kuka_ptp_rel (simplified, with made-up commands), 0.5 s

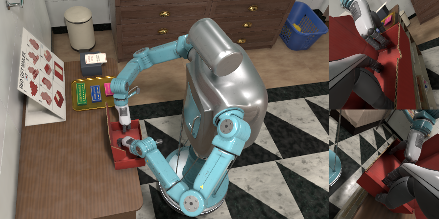R joints 58 29 -58 105 69 -81 -26, 436 -67 37, -1 -16 -99, 4 99 -16, 3, tips 16 36 123, 24 55 124, 5 55 123. L joints 50 39 -62 117 47 -61 11, 436 70 15, 2 -2 -100, -56 83 -3, 96, tips 16 10 122, 22 -106 124, 4 -107 125. Torso joints 261. Base. Camera 534 763 1234, -20 -59 -78, -97 22 8

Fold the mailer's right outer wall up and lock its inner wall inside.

R: GRIP(0.0)
L: SET_middle({middle_x 0.0, middle_y 0.9, middle_z -0.9})
